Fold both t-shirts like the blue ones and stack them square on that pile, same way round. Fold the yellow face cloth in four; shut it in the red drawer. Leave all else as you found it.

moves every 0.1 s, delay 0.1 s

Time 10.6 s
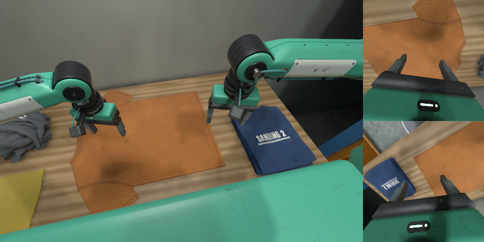C555 R535605323500600499401500513083e627552325 L439617320500600500401500513083e357565280 E488554

R503539501501517500494 L494526480500517500494
R503538501501517501500 L495526479500518499500
R503536500500518501494 L495525478500518500494
R503535500500518500500 L495525477500517500500
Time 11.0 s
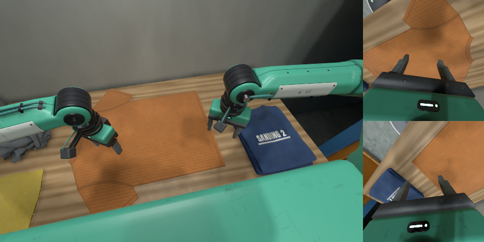C555 R536622324500600500408500539071e629562324 L437628312500600500408500539071e353571274 E488554

R503534501501517500494 L496525477500517500494
R503532500501517500500e500512498 L496524477501517500500
R504531500500517500495e500513497 L495523477501517500495
R503530500500517500500e500515497 L495523475500518500500
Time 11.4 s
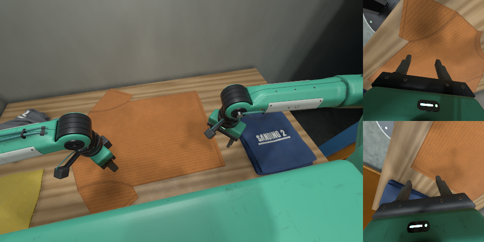C555 R538639324500600500424500565060e629570322 L435641301500600500424499565060e350576265 E488554

R503529500501518500495 L496523475500518500495
R503527500501518500500 L496523476500517500500
R504526499500517500496 L496523476500516500496
R504525499500514500500 L496522474500515500500
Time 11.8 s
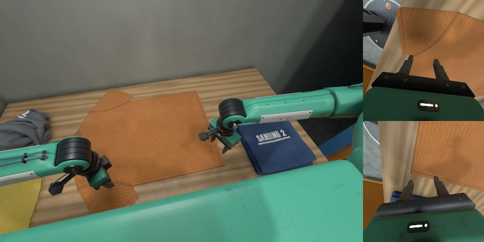C555 R539650325500600500441500581051e629575321 L433651292500600500441500581051e348578260 E488554

R504524497501512501495 L496521473500513500495
R505522494501512501500 L496520473500512500500e496503486
R506521492500512500497 L497520472500511500497e497503488
R506519490500511500500 L497519473500510500500
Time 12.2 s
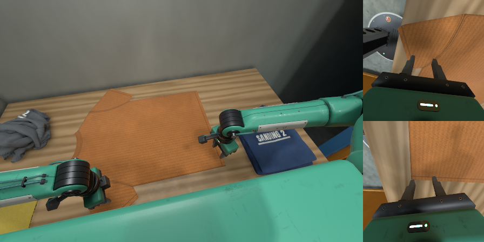C555 R542662323500600500460500592043e630582317 L431662279500600500460500592043e346581251 E488554

R505517490500510500500 L497517475500510500500
R504513491500508500500 L498513478500509500500
R504511491500507500497 L498511480500507500497
R504508493501506500500 L499509484500505500500
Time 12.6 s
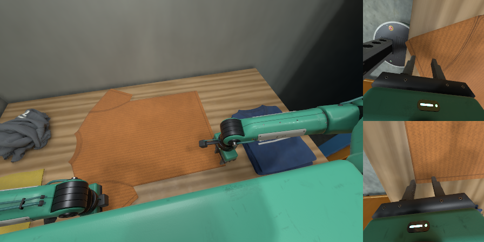C555 R543668320500600500472500596040e631585315 L430668270500600500472500596040e346583247 E488554

R503506495501504500500 L499507487500504500500
R501503497500503500500 L499504492500503500500
R501502498 L500503495500502500500
L500501497
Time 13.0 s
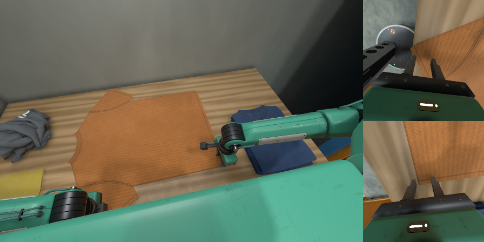C555 R544671318500600500478500598040e632587314 L429671265500600500478500597040e345584244 E488554

hold
R500499499
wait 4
R501499498
hold
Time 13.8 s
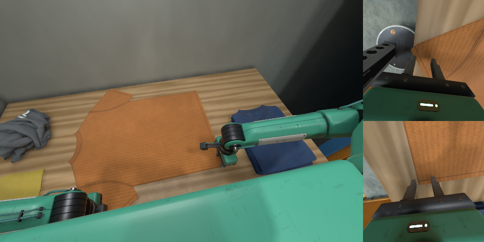C555 R544671318500600500478500598040e632587314 L429671265500600500478500598040e345584244 E488554

hold
hold
R500504503 L499505500
R500510506500501501500 L497510500
R500512507e497501503 L496512500
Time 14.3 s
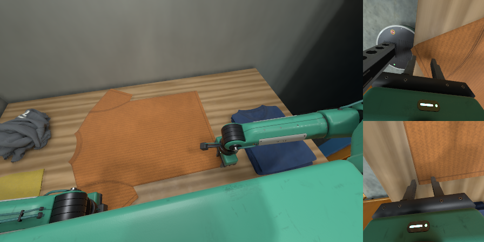C555 R545672319500600500478500598040e632588314 L429672265500600500478500598040e345585244 E488554

R500510507 L496510500
R501506504 L498506499
R501502500
L500499499
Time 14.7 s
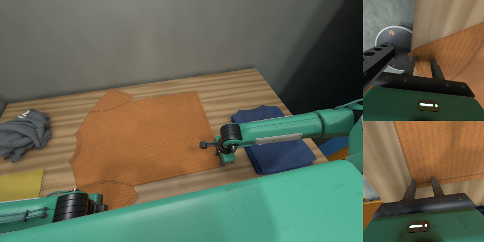C555 R545676321500600500479500598040e631588314 L427676265500600500478500598040e345585243 E488554

hold
hold
hold
L500500499
R500501499 L500501499
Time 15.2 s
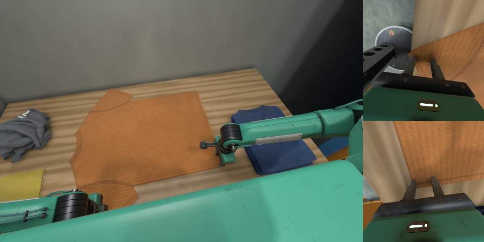C555 R545676321500600500479500598040e631588315 L427676265500600500478500598040e345585243 E488554

R500502499 L501502499
R500502499 L501502499
R501502500 L500502499
R501502499 L500502499
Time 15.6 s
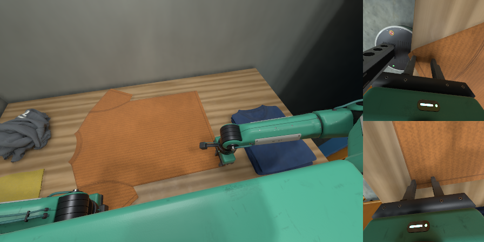C555 R545677321500600500479500598040e631588315 L427677265500600500478500598040e346586243 E488554

R500502499500500500494 L500502500500500499494
L500502500
hold
hold
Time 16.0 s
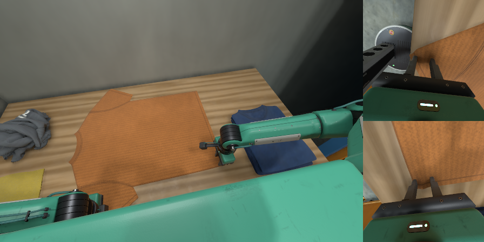C555 R544677321499600500479500598035e630588315 L427678266501600500478500598035e345586243 E488554

R501502499500500500494 L500502499500500500494
hold
L500501499
R501501499
R501501499500500500494 L500502499500500501494
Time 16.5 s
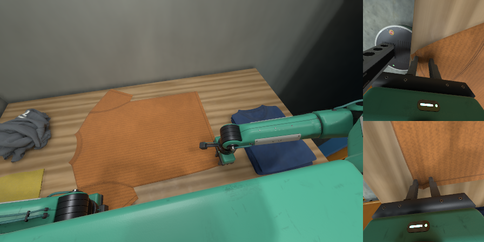C555 R544677321499600500479499598029e631588315 L427678266501600500478500598029e345585243 E488554

R501502499
hold
hold
R501502498499500500494 L500501499500500500494
hold
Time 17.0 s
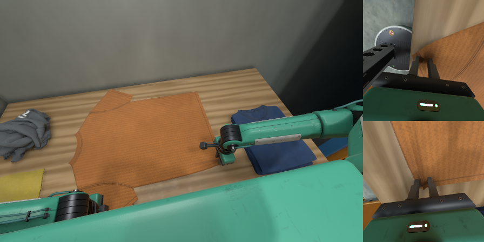C555 R544677321499600501479499598018e631588315 L427678266500600500478500598018e346586243 E488554

R501501499
L500502499
R501502499500500499494 L500502499500500500494
hold
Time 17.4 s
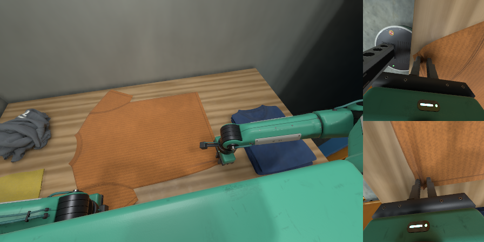C555 R545677321499600500479500598012e631588315 L427678265500600500478500598012e345586243 E488554

R501502498500500500500
hold
R501502499500500500496 L500502499500500500496
hold
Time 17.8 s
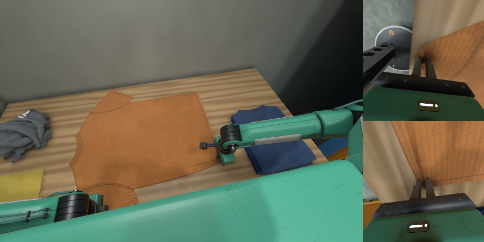C555 R545677321499600501479499598008e631588315 L427678265500600500478500598007e345586243 E488554

hold
L500501500
hold
L500502499500500500495
L500502499
hold
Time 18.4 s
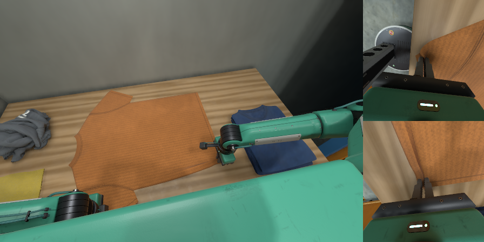C555 R545677321499600500478499598008e631588315 L427678266500600500478500598004e345586243 E488554

hold
hold
hold
hold
hold
L500501499
hold
L500502499
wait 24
L500501499
hold
L500502499
hold
hold
hold
hold
hold
hold
hold
hold
hold
hold
hold
hold
hold
hold
hold
R501501499499500500500 L500500499499500500500
R501500499 L500498499
R500499499499500499500 L500494500499500500500
R500497499498500499500 L500489500498500500500
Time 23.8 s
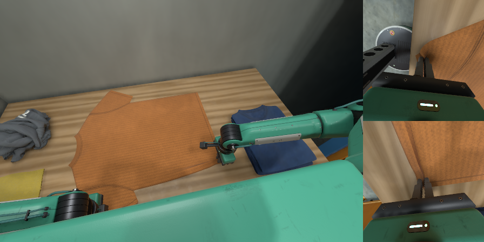C555 R545677321500600499478501598007e630588315 L427676266501600499478501598004e345585243 E488554

R500495500497500499495 L499484502497500500500
R500494501497500499500 L499481504496500499500
R500492502496500499500 L499478508496500499500
R500491504495500499500 L497475512495500499500
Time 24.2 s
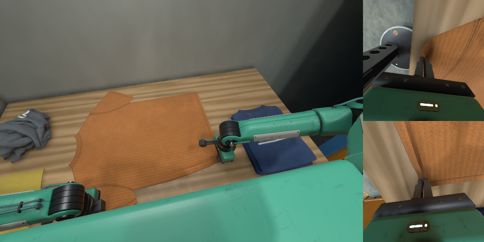C555 R544675322501600494478506597004e630587316 L427668268502600494478506597004e344581244 E488554

R499490506494500499500 L496472518494500499500
R498490507494500499500 L495472523494500499500
R498490509494500499500 L493474529494500499500
R498491511494500499500 L492477533494500499500
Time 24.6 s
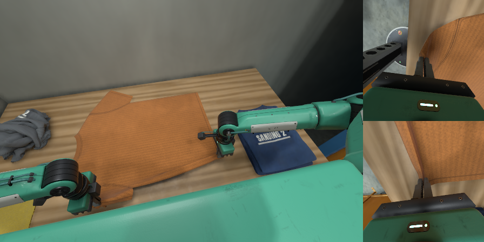C555 R544670325503599485479515597004e628585319 L424656278504599485478516596004e343574247 E488554

R498492511494500498500 L492479536494500499500e504487522
R498492512494500498500 L492482539494500499500
R497493514494500499500 L491485543494500499500
R497495514494500499500 L490489544494501499500
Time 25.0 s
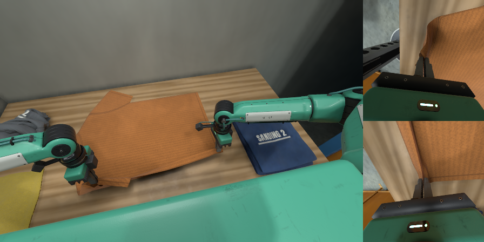C555 R542667331505597476479525595004e625584322 L421648296506597475479525594004e345569256 E488554

R497496514494500498500 L490493545494500499500
R497497514494500498500 L490498545494500499500
R497498514494500499500 L490502545495500500500
R497499514494500499500 L490505545495500500500e518504533
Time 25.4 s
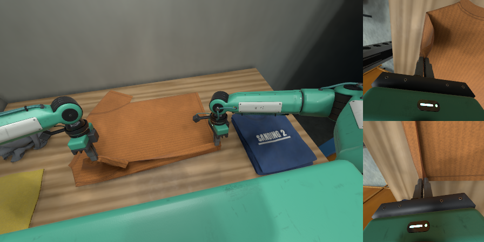C555 R541666338507594467480534592004e620584326 L416646316508594466480535592004e351570269 E488554

R498501514494500498500 L491508542495500499500e519504532
R497502513494499498500 L491512540494500499500e522509532
R497503511494499499500 L492517537494500499500e524512531
R498504511494500499500 L493520533495500499500e526513531
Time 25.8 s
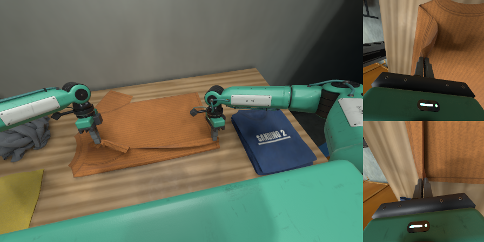C555 R540667344509590458480543588004e613586329 L412652334510590457480544588004e360574282 E488554

R498506509494500498500 L494523529495500500500
R498507507495500498500 L494525524495500500500
R499507505495500499500 L495526519495500499500
R500506504495500499500 L497525513495500499500
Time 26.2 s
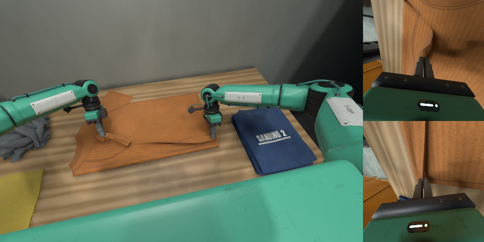C555 R539670347511586450481551584004e608588332 L409662346512586450481552583004e371581293 E488554

R499506502495500499500 L498523508496500500500
R500506501496500499500 L498520504497500500500
R500504500 L499515502498500500500
R500502499498500499500 L500512500498500500500
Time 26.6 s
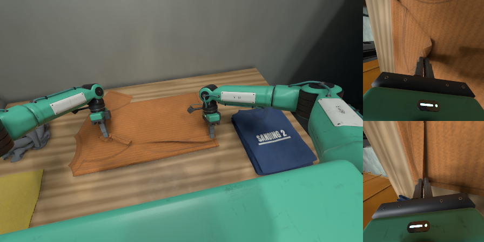C555 R539673348512583445482556581004e604590333 L408671349513583445482556581004e378586296 E488554

R500502499 L500507499
R500501499499500500500 L500504499
hold
L500500499
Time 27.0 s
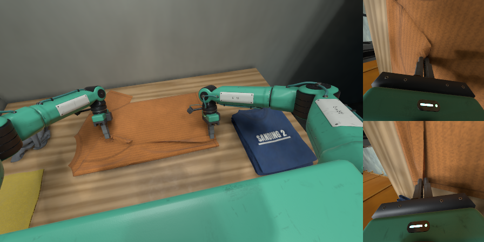C555 R539674348513582444482558580004e603591333 L408674349513582444482557580004e381589298 E488554

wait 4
L500499498
hold
L500499498
hold
hold
L500499499499501500510
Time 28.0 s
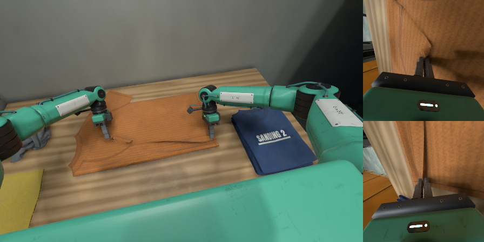C555 R539674348513582444482558580004e603591333 L408674349513582444481557580004e380589298 E488554

L500499499499501500503
R500499499500500500510 L501499499500500500497
R500498499500500500507
R500498499500500500503 L500498498500500500508
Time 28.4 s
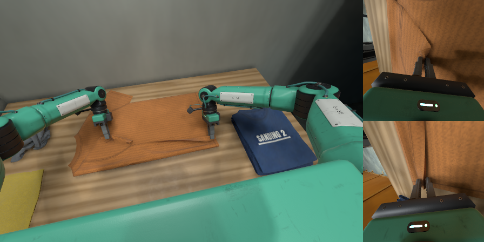C555 R539674348513582444482558580014e603591333 L408674349512582443482558579011e381589298 E488554

R500498499 L500497499
hold
hold
hold
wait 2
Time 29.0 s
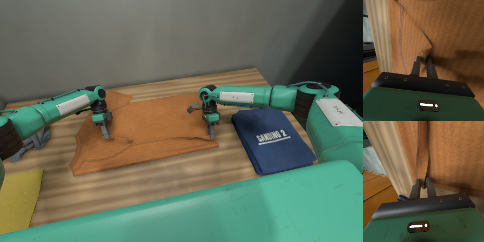C555 R539673348513582444482558580017e603591333 L408673349512581443482558579017e381588298 E488554

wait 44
R500498500
R500498501500500500503 L500498500501500500503
R499498504 L499498505501500500503
R498499508 L498498509
R497499513500500500497 L497499512
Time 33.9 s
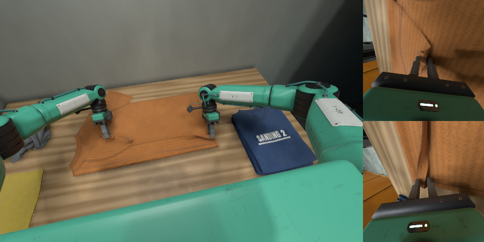C555 R538673351513582444482558580020e602591334 L408673351512582444482557580020e383589300 E488554

R497499515 L497499515
R497498515500500500503 L497499516e525501516
R496498515501500500505 L497498515e524500515
R497496514504500501500 L497496513504500501500e512498508
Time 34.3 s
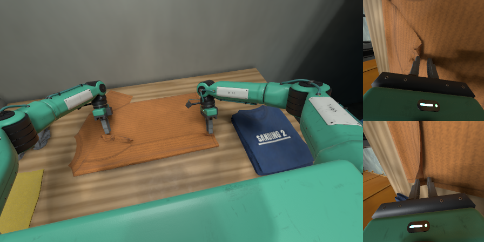C555 R537673357512582443482558580022e598591335 L407673358513582444482558580020e389589303 E488554

R497494513508500502504 L497494510507500502506
R497488513511500502500 L497488509510500502500
R497484512512500502505 L498484509512500502510
R497480512512500502500 L497479509512500503500
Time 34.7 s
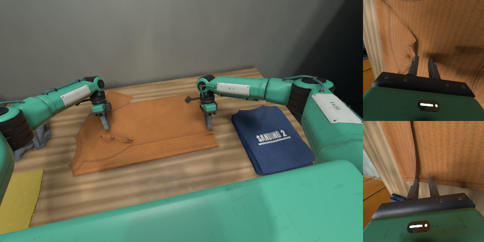C555 R535668364510589456481545587031e600587336 L405669364510589456481545587031e385584302 E488554

R497478513511500503500 L498478509512500502500
R498481510509500502500 L499481507510500501500
R498486506507500501500 L500486503506500501500
R499492503 L500492501
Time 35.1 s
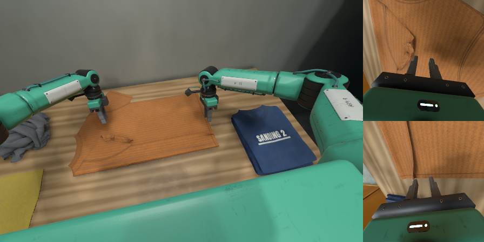C555 R534660369507595469480532593031e604582336 L405661367507595469480532593031e377578299 E488554

R500497501501500501503 L500497500501500500503
Re498498502
Le504497505
hold
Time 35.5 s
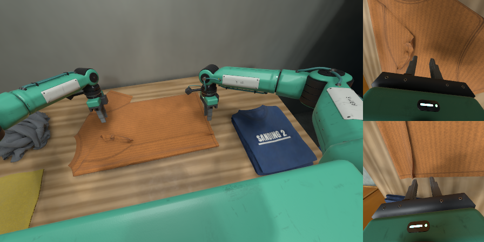C555 R534660369507595470479531593034e604581336 L405660367507595469480531593034e377577299 E488554

hold
hold
L501499492501500501496
L503500485504500501487
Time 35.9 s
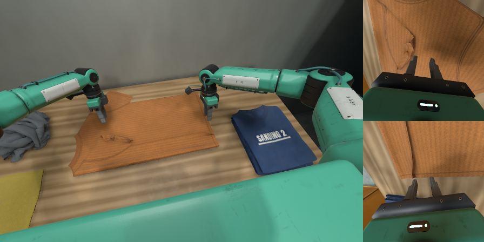C555 R534660369506595470479531593034e604581336 L405660366506595470479531593029e375576298 E488554

R500499498 L506501475507500501500
L508502466509500502492
L508503464511500502500
L508504467511500502496
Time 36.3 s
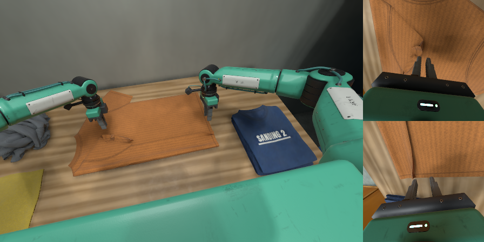C555 R534660369506595470479531593034e605581336 L407661355504598481479520596013e367575290 E488554

L508506471510500502500
L507508475510500502500
L505509481508500501500
L503511485505500501493e496502493
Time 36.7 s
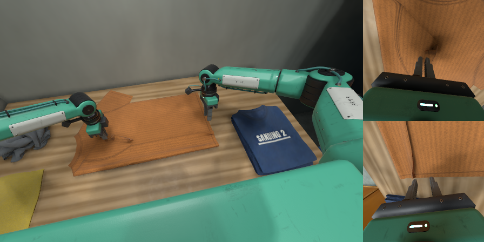C555 R534660369506595470479531593034e604581336 L410665344500600497478503598007e358575278 E488554

L503515488
L503518490
L502517492
L501514494
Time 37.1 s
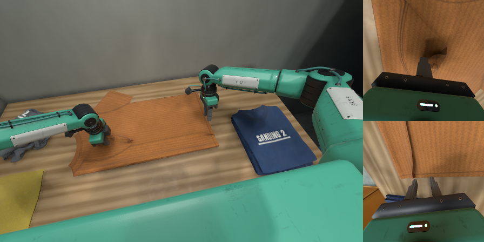C555 R534660369506595470479531593034e604581336 L411673339499600500478500598000e357578276 E488554

L500508497
L500503501
L499500507
L498499512
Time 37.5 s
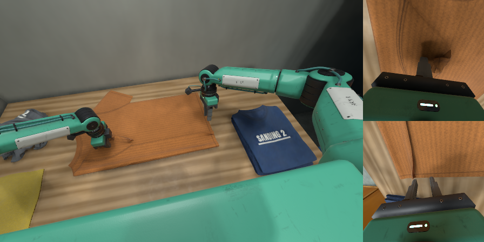C555 R534660369506595470479531593034e604581336 L411676340499600499478500598000e358580277 E488554

L497499517
L496499519
L496499518
L496499516
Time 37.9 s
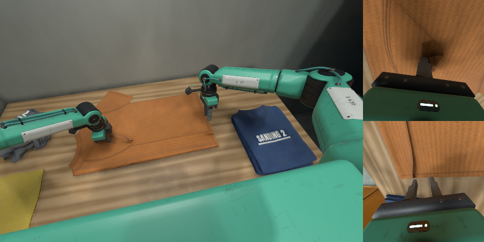C555 R534660369506595470479531593034e604581336 L410676348499600499478501598000e360580280 E488554

L496499515
L497499515e508499511
L497498515
L497498515
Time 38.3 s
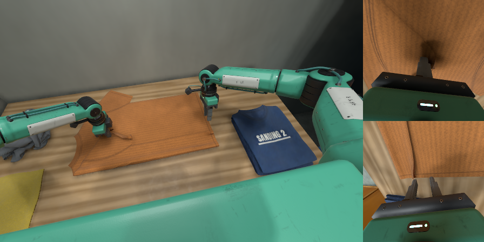C555 R534660369506595470479531593034e604581336 L408675354499600499478501598000e362580283 E488554

L497498514
L497498514
L497495513
L497491513501500500510
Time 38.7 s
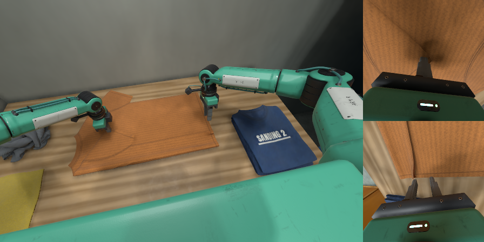C555 R534660369506595470479531593034e604581336 L407675361500600499479501598000e365580287 E488554

L496486512501500500507
L496481511500500500500
L496478511500500500505
L497477510500500500507
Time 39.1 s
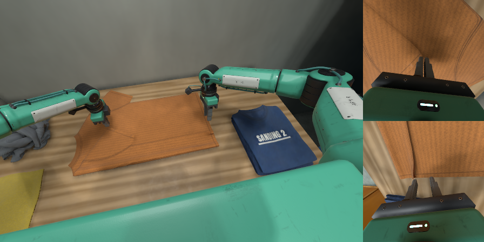C555 R534660369506595470479531593034e604581336 L404667367500600500478500598010e367578289 E488554

L498482507
L498488504e503492506
L499494501e503495505
Le502500502
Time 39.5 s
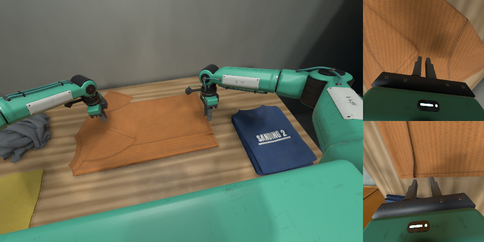C555 R534660369506595470479531593034e604581336 L404662369500600500478500598011e367575290 E488554

hold
hold
B501500500
B507500500
B518500501
